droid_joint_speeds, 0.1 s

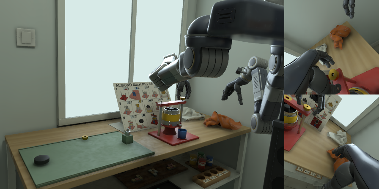R joints 36 27 -2 120 23 -113 -19, 415 -348 222, 0 0 -100, 100 0 0, 96, tips 15 -12 123, 21 106 124, 4 106 125, -13 107 122, -28 104 102. L joints -14 76 -48 35 70 -70 -40, 597 -155 213, 0 0 -100, -23 97 0, 54, tips 15 -12 124, 24 -81 125, 7 -81 125, -10 -41 62, -22 -40 56. Torso joints 573. Base. Camera -409 696 452, 85 -49 -18, -49 -87 6

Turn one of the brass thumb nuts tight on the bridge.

[0.00, 0.00, 0.00, 0.00, 0.00, 0.00, 0.00, 0.00, 0.000, 0.000, 0.000, 0.000, 0.000, 0.000, 0.000, 0.000, 0.000, 0.000, 0.000, 0.000, 0.000, 0.000, 0.000, 0.00, 0.00, 0.00, 0.00, 0.00, 0.00, 0.00, 0.44, 0.000, 0.000, 0.000, 0.000, 0.000, 0.000, 0.000, 0.000, 0.000, 0.001, -0.001, 0.014, 0.000, 0.000, 0.000, 0.000, 0.000, 0.000, 0.00]
